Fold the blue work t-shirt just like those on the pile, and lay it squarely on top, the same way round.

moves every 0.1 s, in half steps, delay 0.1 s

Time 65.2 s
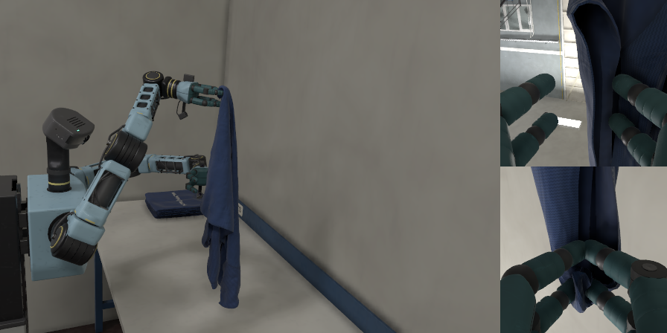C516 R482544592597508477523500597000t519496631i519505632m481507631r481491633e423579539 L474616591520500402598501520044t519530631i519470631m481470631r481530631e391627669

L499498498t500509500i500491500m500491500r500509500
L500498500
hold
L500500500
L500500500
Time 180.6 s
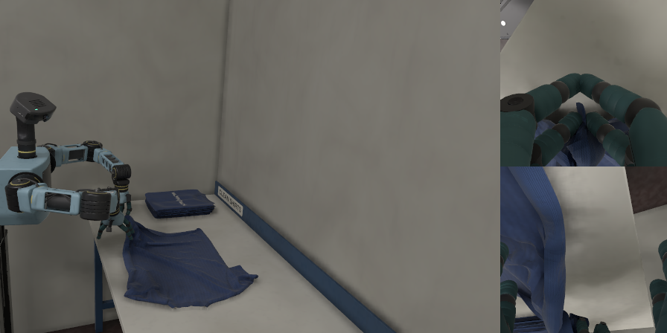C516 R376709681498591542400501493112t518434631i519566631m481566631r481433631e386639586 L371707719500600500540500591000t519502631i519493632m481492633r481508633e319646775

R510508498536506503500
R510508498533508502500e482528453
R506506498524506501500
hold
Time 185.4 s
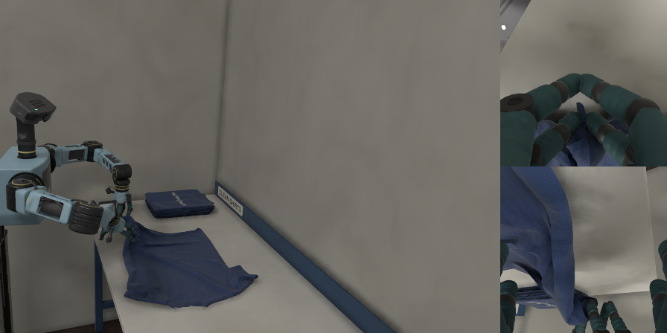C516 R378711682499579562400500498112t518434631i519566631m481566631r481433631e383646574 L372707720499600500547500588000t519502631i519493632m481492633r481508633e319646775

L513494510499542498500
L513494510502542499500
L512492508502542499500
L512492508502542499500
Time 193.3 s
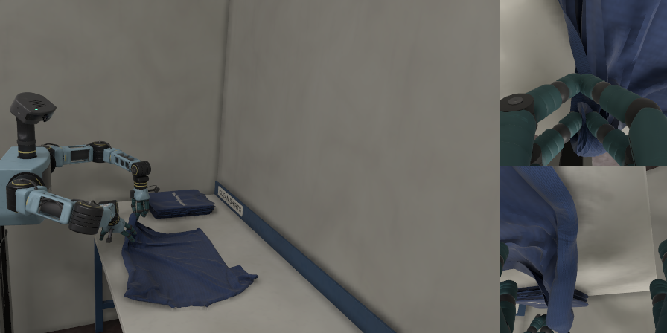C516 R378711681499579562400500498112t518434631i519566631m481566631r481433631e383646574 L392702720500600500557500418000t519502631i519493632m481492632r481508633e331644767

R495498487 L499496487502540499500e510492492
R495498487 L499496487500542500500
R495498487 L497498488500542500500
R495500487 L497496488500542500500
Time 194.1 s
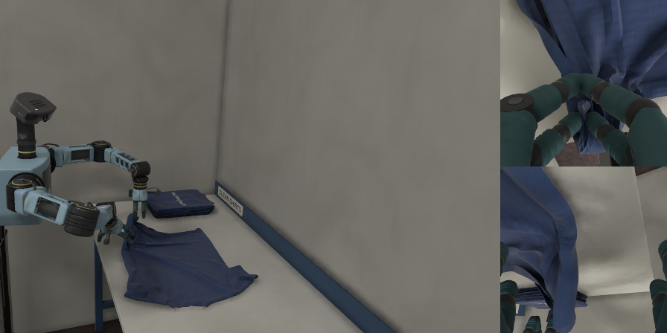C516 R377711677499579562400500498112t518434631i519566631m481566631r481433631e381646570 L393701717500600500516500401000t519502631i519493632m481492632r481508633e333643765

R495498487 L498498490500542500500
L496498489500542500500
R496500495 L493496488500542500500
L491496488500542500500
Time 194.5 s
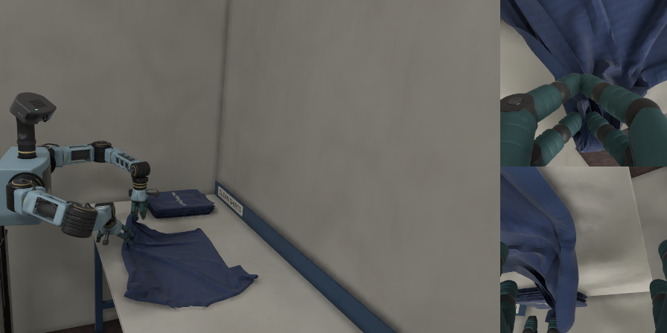C516 R377711675499579562400500498112t518434631i519566631m481566631r481433631e380646568 L393701715500600500492500400000t519502631i519493632m481492632r481508633e334643764

L489496489500542500500
L490496491500542500500
L488496492500542500500
L488496492500542500500
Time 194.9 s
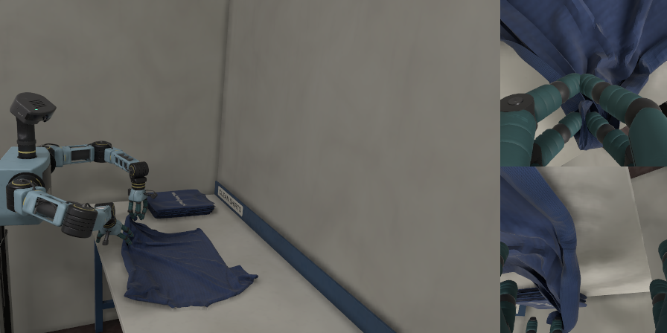C516 R376711675499579562400500498112t518434631i519566631m481566631r481433631e380646568 L391701713500600501469500405000t519502631i519493632m481492633r481508633e334643764

L487496490500542500500
L489496489500542500500
L489498489500542500500
L489498489500542500500
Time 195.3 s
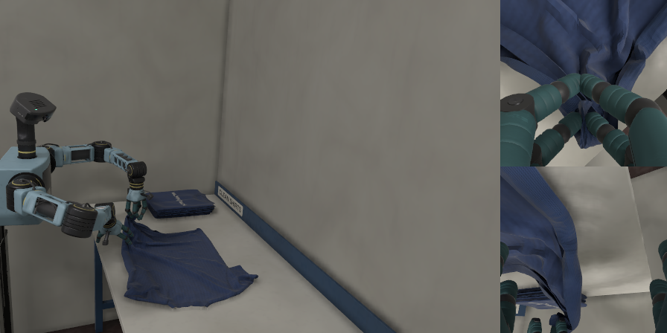C516 R376711675499579562400500498112t518434631i519566631m481566631r481433631e380646568 L390700712500600501448501415000t519502631i519493632m481492633r481508633e334643764

L489498489500542500500
L488496492498540501500
L486496493498540501500
L485498495500542500500
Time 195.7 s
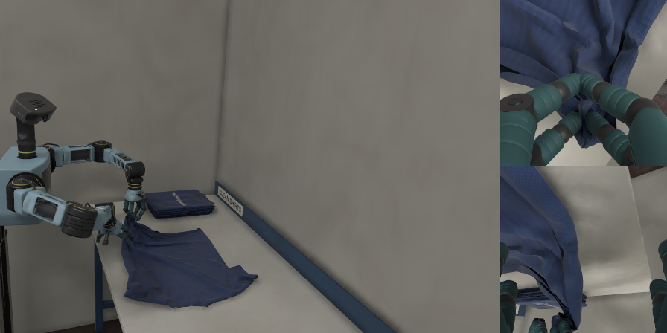C516 R376711675499579562400500498112t518434631i519566631m481566631r481433631e380646568 L388700710500600500430500429000t519502631i519493632m481492633r481508633e334643764

L483498494500542500500
L483498496500542500500
L483498496500542500500
L483498496500542500500
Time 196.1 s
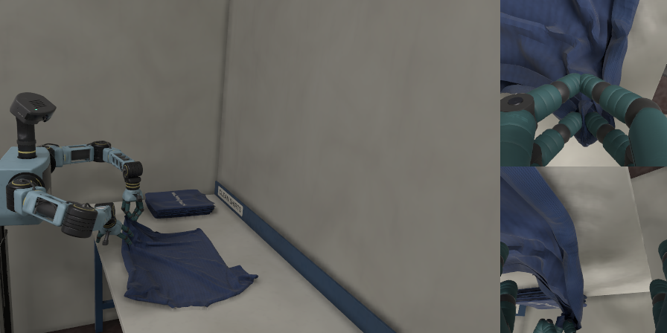C516 R376711675499579562400500498112t518434631i519566631m481566631r481433631e380646568 L386700709500600500415500447000t519502631i519493632m481492633r481508633e333643765

L483498496500542500500
L483498496500542500500e499492503
L483498496501542502500
L485498495501542502500
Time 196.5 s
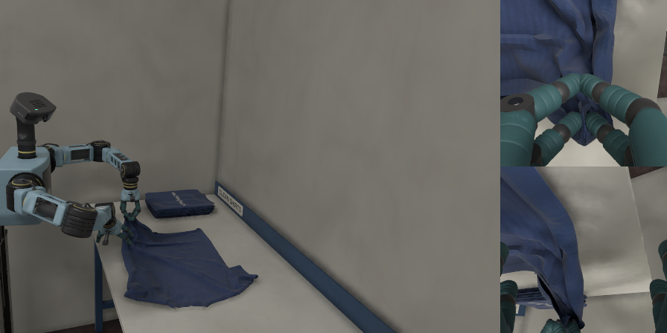C516 R376711675499579562400500498112t518434631i519566631m481566631r481433631e380646568 L384700709501600500405501468000t519502631i519493632m481492633r481508633e332643766

L485498495501538502500
L488498496500528500500
hold
hold
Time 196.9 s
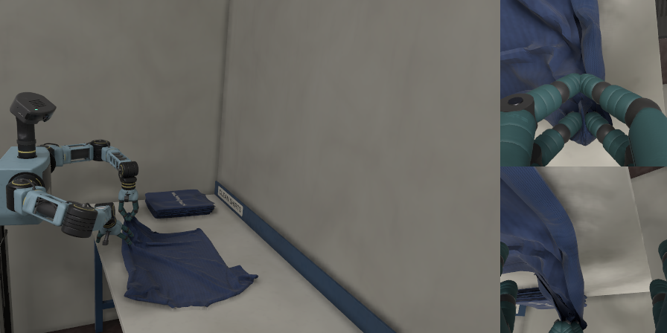C516 R377711675499579562400500498112t518434631i519566631m481566631r481433631e380645568 L382699708500600500401500487000t519502631i519493632m481492633r481508633e332642766

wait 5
L496500501
hold
hold
hold
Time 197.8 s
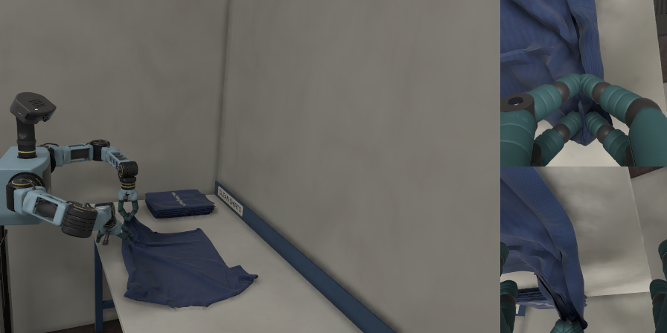C516 R376711675499579562400500498112t518434631i519566631m481566631r481433631e380645568 L382699708500600500401500489000t519502631i519493632m481492633r481508633e332642766

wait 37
R492496497496500500500 L490506502494504496500
R488494496489500500500 L483512505488508492500
R485492495485500500500 L475518508485512489500
R484492498485500500500 L473520508482512488500
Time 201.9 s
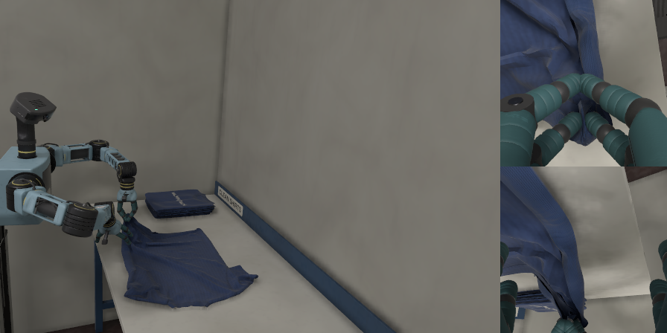C516 R376710675499580559400500498112t518434631i519566631m481566631r481433631e380645569 L380701708503600497400502491000t519502631i519493632m481492633r481508633e330643768

R483492496485500500500 L473520508482512488500
R483492496483500500500 L475520508481512486500
R483492494483500500500 L475520508481512486500
R483492496483498500500 L473522508481514486500
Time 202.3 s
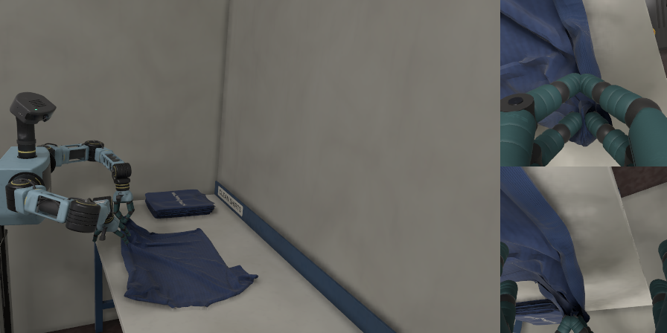C516 R373709674499585552400500498112t518434631i519566631m481566631r481433631e381643571 L377704710509599487400509497000t519502631i519493632m481492633r481508633e322645773

R483492496483498500500 L473522508480514488500
R483492496485500500500 L473522508480512488500
R488494496488500498500 L477524507482510488500
L479526506485508489500
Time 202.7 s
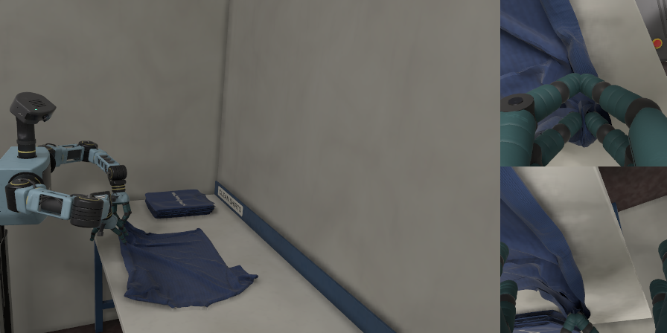C516 R371708673499590544400500497112t518434631i519566631m481566631r481433631e383641575 L373708711515596475401516503000t519502631i519493632m481492633r481508633e312648778

L480528504485506489500
L480528504485504489500
L480530504485504489500
L481530505487504488500
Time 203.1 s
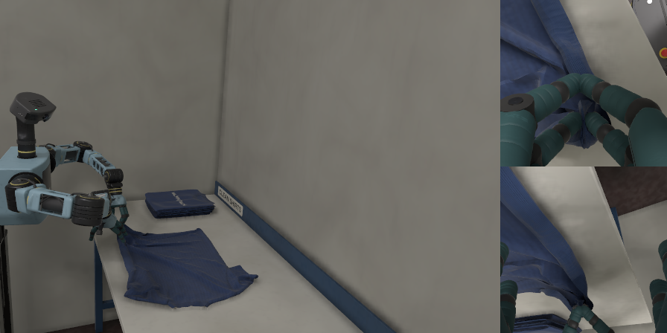C516 R370708673499591542400500497112t518434631i519566631m481566631r481433631e384640577 L370712712520592467403523504000t519502631i519493632m481492633r481508633e304650780

L480528504487504488500
L482528503487504488500
L482528503485504489500
L482530503486504491500
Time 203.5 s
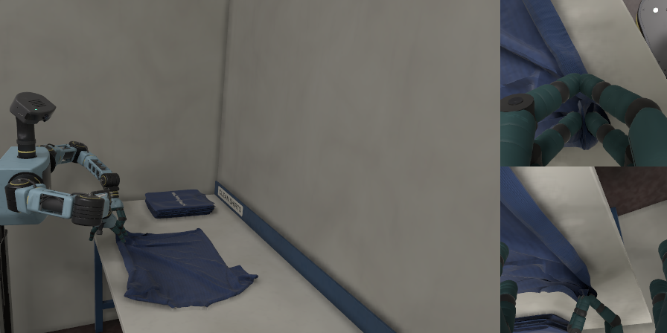C516 R370708673499591542400500497112t518434631i519566631m481566631r481433631e384640577 L367717712525588459405530505000t519502631i519493632m481492633r481508633e297651782

L480530504486504491500
L481530505487504488500
L483530505487504488500
L482528503487504488500
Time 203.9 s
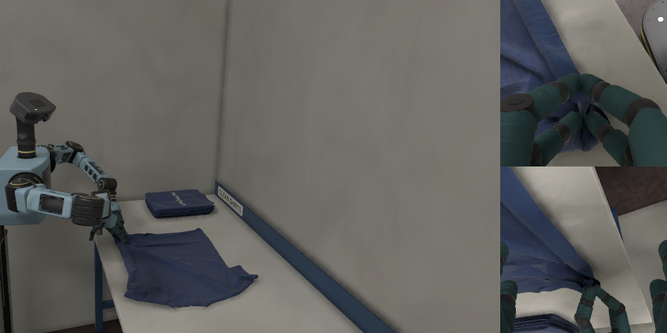C516 R370708673499591542400500497112t518434631i519566631m481566631r481433631e384640577 L365722713529583452407535504000t519502631i519493632m481492633r481508633e291652782

L486520503
L492510501
hold
hold
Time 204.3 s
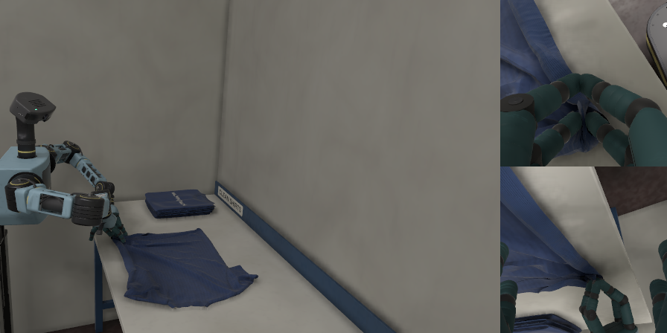C516 R370708673499591542400500497112t518434631i519566631m481566631r481433631e384640577 L363725713532579448408539504000t519502631i519493632m481492633r481508633e287652782

hold
hold
hold
hold
L499498496
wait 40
L495500498
L490500495
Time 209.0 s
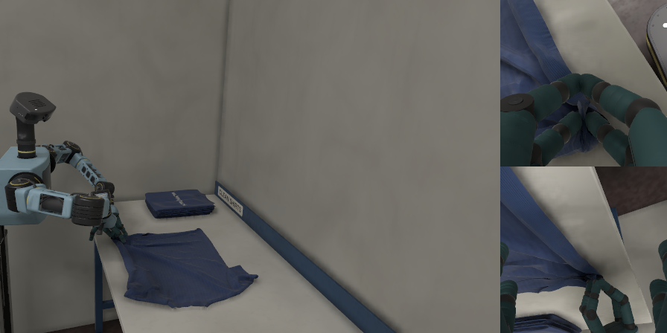C516 R370708673499591542400500497112t518434631i519566631m481566631r481433631e384640577 L363725713532579448408539504000t519502631i519493632m481492633r481508633e287652782

L483500496
L481500495
L481500495
L483502494
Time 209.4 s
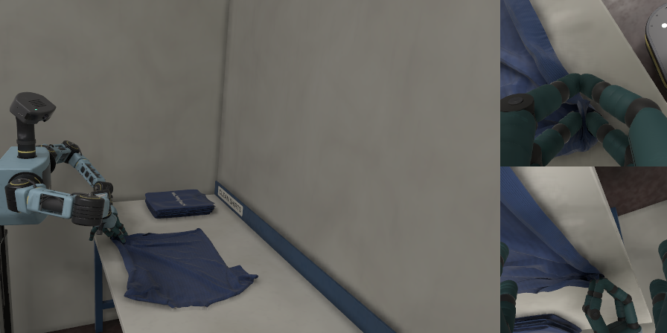C516 R370708673499591542400500497112t518434631i519566631m481566631r481433631e384640577 L361725713532579448408539504000t519502631i519493632m481492633r481508633e286652783

L483502494
L481502495
L481500495
L481500495
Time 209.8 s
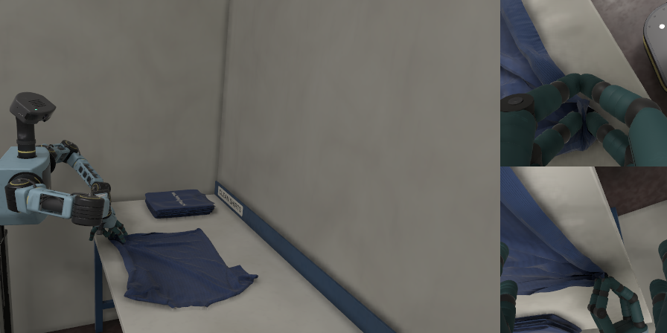C516 R370708673499591542400500497112t518434631i519566631m481566631r481433631e384640577 L359725712532579448408540504000t519502631i519493632m481492633r481508633e284652783

hold
L492500497
hold
hold
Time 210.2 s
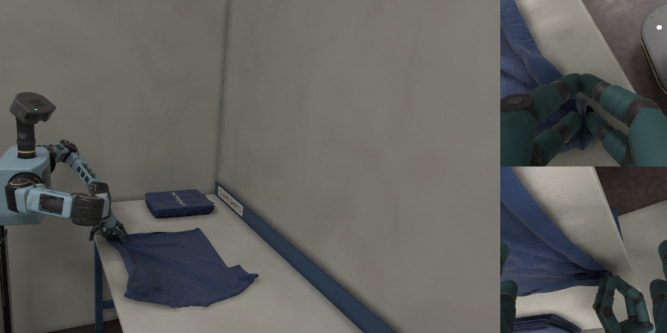C516 R370708673499591542400500497112t518434631i519566631m481566631r481433631e384640577 L356726712532579448408539504000t519502631i519493632m481492633r481508633e283651783

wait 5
L498498501t500477484i500536473m500537473r500463473
Lt500496494i500516488m500517488r500483488
L496496501t500520500i500487498m500488498r500512498
Lt500525501i500474500m500475499r500525499
L496494501t500521501i500474501m500471499r500528499
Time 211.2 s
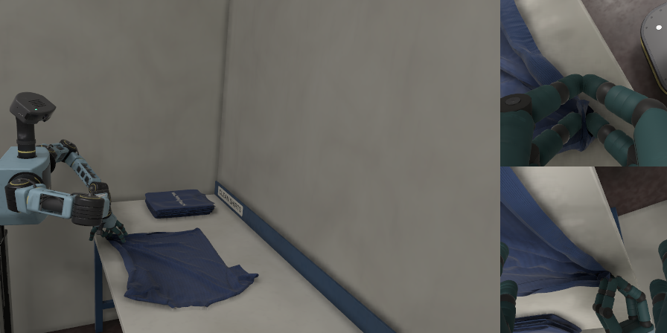C516 R370708673499591542400500497112t518434631i519566631m481566631r481433631e384640577 L356725712532579447408539504000t519507630i519493630m481492631r481509631e283651783

L496494501t500516500m500481500r500519500
L495490504m500492500r500507500
L492484507m500499500r500501500
L490476513502494506500
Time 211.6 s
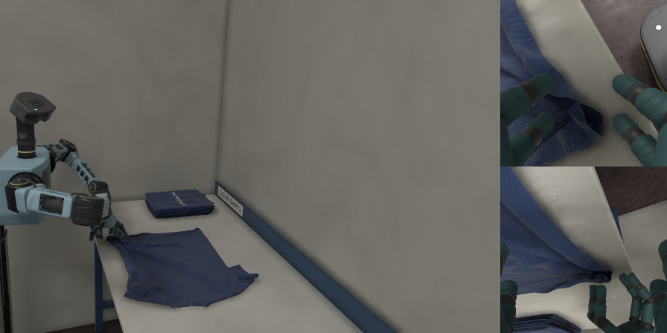C516 R370708673499591542400500497112t518434631i519566631m481566631r481433631e384640577 L356725712532579448408539504047t519531631i519469631m481466631r481533631e282651783

L490470517504486511500i500499500
L492464518505482517500
L492462518505478519500
L492462518505478519500
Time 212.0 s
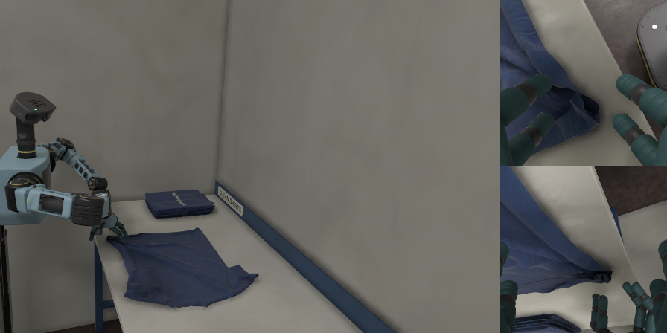C516 R370708673499591542400500497112t518434631i519566631m481566631r481433631e384640577 L354720715531581451406535499050t519533631i519467631m481466631r481533631e279648783

L492462518507478519500
L493462520507478519500
L492460518508480520500
L493460520508480520500
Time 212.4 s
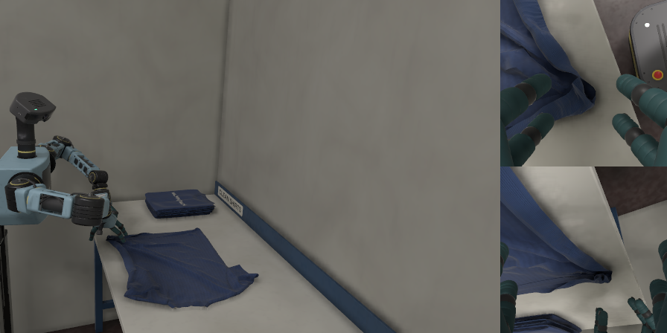C516 R370708673499591542400500497112t518434631i519566631m481566631r481433631e384640577 L353714718528586457404525489050t519533631i519467631m481467631r481533631e277646782

L492462518507480519500
L494474513505484513500
L496486506
hold
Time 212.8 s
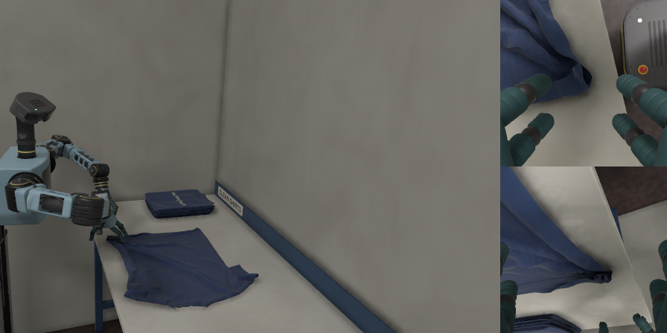C516 R370708673499591542400500497112t518434631i519566631m481566631r481433631e384640577 L352709722523590463404516479050t519533631i519467631m481467631r481533631e276645782

hold
hold
L519500503500488506500t500495500i500505500m500506500r500494500
L538500509503474512500m500510500r500490500
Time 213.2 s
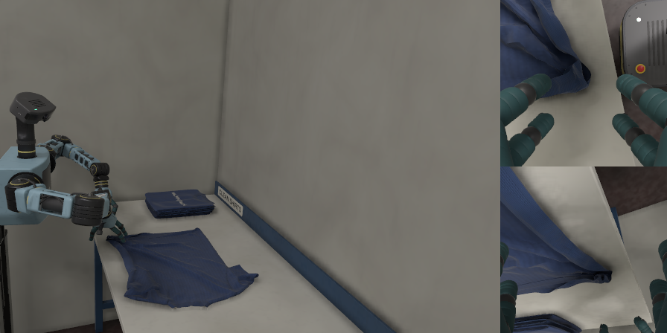C516 R370708673499591542400500497112t518434631i519566631m481566631r481433631e384640577 L352708722522591464404515477050t519533631i519467631m481467631r481533631e276645782

L552502512504464516500t500495500i500505500m500505500r500495500
L559502513505458517500t500495500i500505500m500505500r500495500
L559504513505458517500t500495500i500505500m500504500r500497500
L560502515505458517500t500499500i500501500m500501500r500499500e570504498
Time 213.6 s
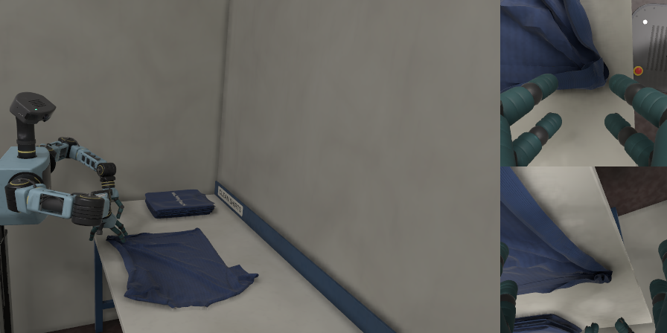C516 R371708673499591542400500497112t518434631i519566631m481566631r481433631e384640577 L360709724520593469409506459037t519526631i519473631m481474631r481526631e285647783

Re501492502 L560502515505458517500t500495499i500507499m500507499r500493499e572506493
L560502515505456517500t500499500i500501500m500501500r500499500e570500492
L560502515505456517500t500495499i500506499m500506499r500494499e568506488
L560502515506456515500t500501500i500500501m500499500r500501500
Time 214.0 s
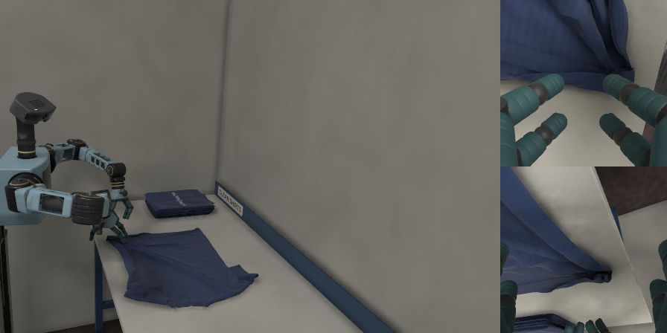C516 R370708673499590543400500497112t518434631i519566631m481566631r481433631e384639577 L370709727517596476421498439029t519523631i519477631m481478631r481522631e296648782

L560502515506458515500t500501500
L560502515506458515500
L562502514505458517500i500499500
L560504515505458517500
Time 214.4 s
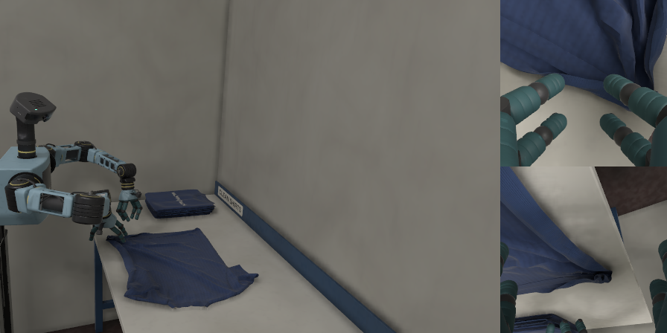C516 R370708673499591542400500497112t518434631i519566631m481566631r481433631e384639577 L380710730513598482438493422030t519523631i519477631m481478630r481522631e306649780

L555508513505456513500
L549512511506456510500
L546514508507456508500
L544514508507456506500
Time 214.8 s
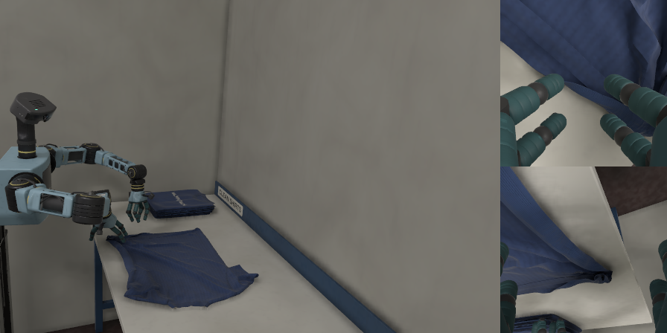C516 R371708673499591542400500497112t518434631i519566631m481566631r481433631e384639577 L389712732508599486459491409030t519523631i519477631m481477630r481522631e316650776

L544516508507456506500
L544516508507456506500
L544516508507456506500
L544516508507456506500
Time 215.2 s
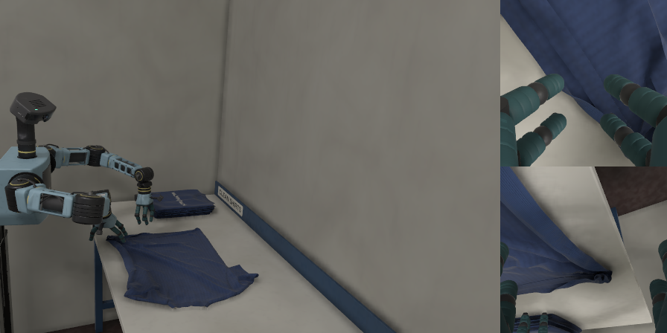C516 R370708673499591542400500497112t518434631i519566631m481566631r481433631e384639577 L396714734506599491483493402030t519523631i519477631m481477630r481522631e323651772

L544516508507456506500
L544516508507456506500
L544516508507456506500
L544516508507456506500
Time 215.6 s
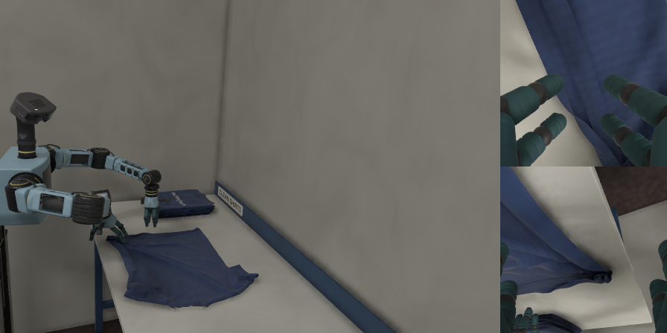C516 R370708673499591542400500497112t518434631i519566631m481566631r481433631e384639577 L404717736503600496507496400030t519523631i519477631m481477630r481522631e330652766

L544516508506454504500
L542516507506458504500
L530510505505468502500
hold
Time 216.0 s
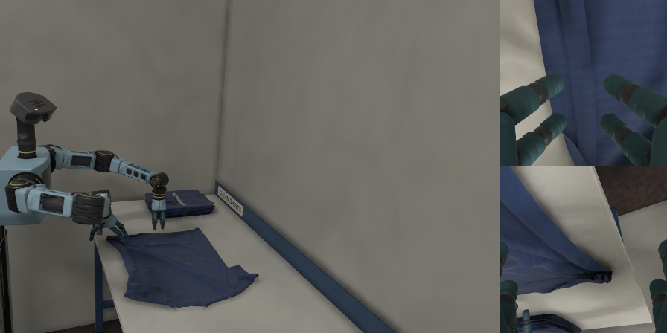C516 R371708673499591542400500497112t518434631i519566631m481566631r481433631e384639577 L411720737500600499531499405030t519523631i519477631m481477630r481522631e337653759

hold
hold
hold
hold
hold
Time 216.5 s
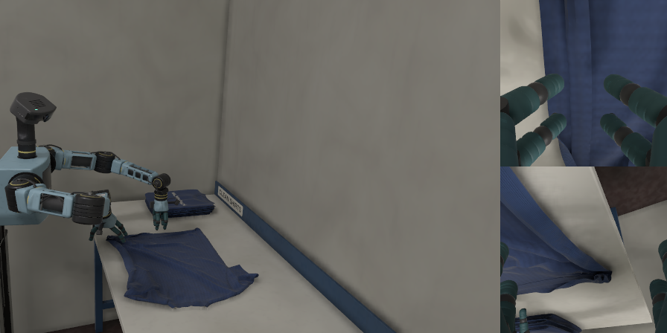C516 R370708673499591543400500497112t518434631i519566631m481566631r481433631e384639577 L412721738500600500536500407030t519523631i519477631m481477630r481522631e339654757

L498500494498486501500t500512500i500488500m500487500r500513500
L496502491498472501500t500524500i500476500m500475500r500525500
L495502487496460501500t500534500i500466500m500465500r500535500
L494502485496454500500t500532500i500466500m500466500r500534500
L493502483496454500500i500477499m500477500
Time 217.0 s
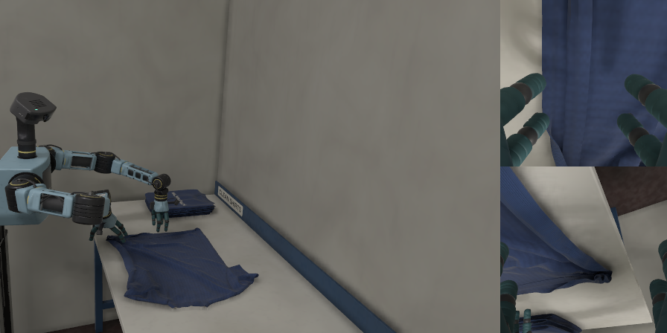C516 R370708673499591543400500497112t518434631i519566631m481566631r481433631e384639577 L412721737499600499547500412072t519545632i519457632m481457631r481543632e339654757

L493502483497452499500m500488499
L493502483498454501500
L493502483498452501500e501500497
L493502483496454501500e501500497
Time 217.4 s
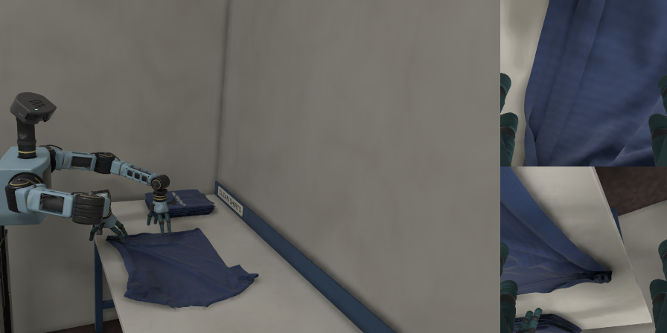C516 R370708673499591543400500497112t518434631i519566631m481566631r481433631e384639577 L412721734500600497568498427112t519566631i519435631m481434631r481566631e339655757

L493502483496454500500e502500499
L494502485496454500500
L494502485496454500500
L493502483496452501500
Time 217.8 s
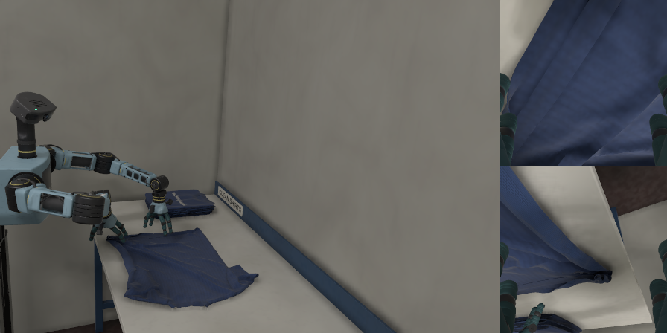C516 R371708673499591543400500497112t518434631i519566631m481566631r481433631e384639577 L411722731501600495585497447112t519566631i519435631m481434631r481566631e338655757

L493502483496454501500
L493502483498454501500
L494504485498454501500
L495504487496454501500
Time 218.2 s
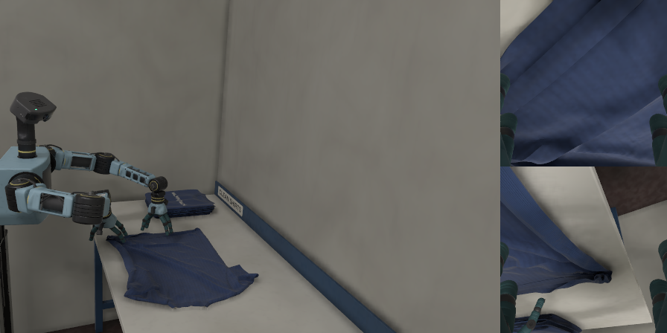C516 R371708673499591543400500497112t518434631i519566631m481566631r481433631e384639577 L410723729501600494596497471112t519566631i519435631m481434631r481566631e338655758

L497506488494454502500
L499508492494452502500
L500510494494452502500
L500510494494454502500
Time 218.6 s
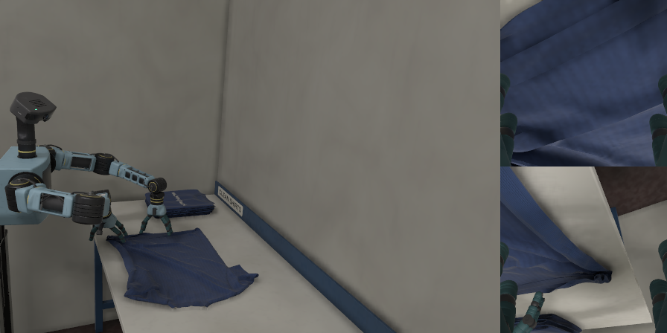C516 R370708673499591543400500497112t518434631i519566631m481566631r481433631e384639577 L410724727502600492600497497112t519566631i519435631m481434631r481566631e338656758

L499510492494454502500
L499510492494454502500
L500510494494456502500
L500510496496468501500
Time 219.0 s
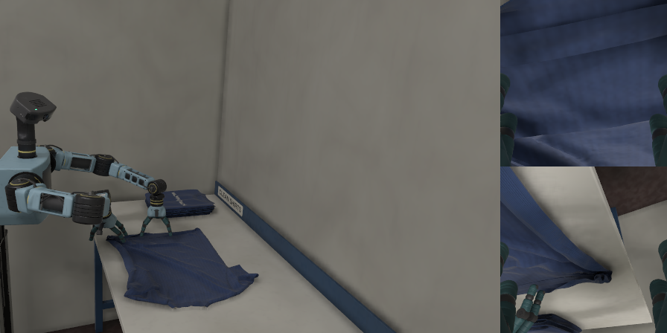C516 R370708673499591543400500497112t518434631i519566631m481566631r481433631e384639577 L410726726503599490597499523112t519566631i519435631m481434631r481566631e337658758

L499512498
L497514499
L496516501
L496516501
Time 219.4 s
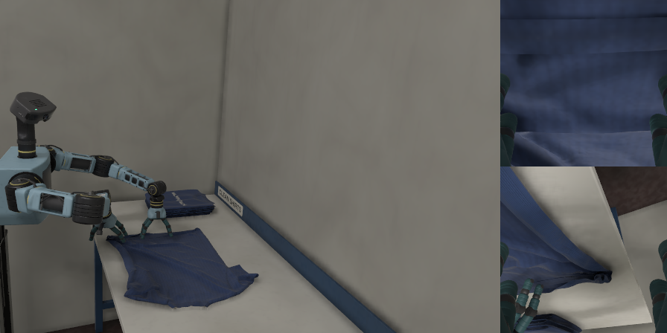C516 R371708673499591543400500497112t518434631i519566631m481566631r481433631e384639577 L411728725504599489593500536112t519566631i519435631m481434631r481566631e337659757

L496516501
L498514501
L496514501
L495510509
